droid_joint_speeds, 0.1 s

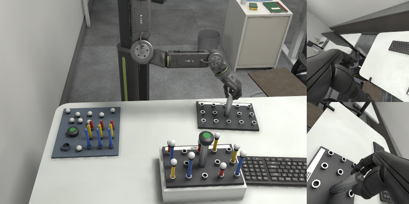R joints 12 34 -30 97 20 -56 27, 513 -224 125, 0 0 -100, 99 11 0, 16, tips 5 24 104, 22 52 106, 4 54 105, -8 35 48, -18 34 44. L joints 124 3 -98 71 90 -81 67, 565 -67 613, 0 0 -100, -100 0 0, 81, tips 13 10 103, 18 -89 104, 3 -90 105, -11 -90 102, -24 -88 86. Torso joints 861. Base. Camera 677 -1301 957, -35 68 -64, 89 46 1

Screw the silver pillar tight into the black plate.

[0.00, 0.00, 0.00, 0.00, 0.00, 0.00, 0.00, 0.97, -0.072, -0.131, 0.051, 0.011, 0.063, 0.031, 0.004, 0.073, 0.037, 0.000, 0.000, 0.000, 0.000, 0.000, 0.000, 0.00, 0.00, 0.00, 0.00, 0.00, 0.00, 0.00, 0.00, 0.000, 0.000, 0.000, 0.000, 0.000, 0.000, 0.000, 0.000, 0.000, 0.000, 0.000, 0.000, 0.000, 0.000, 0.000, 0.000, 0.000, 0.000, 0.00]
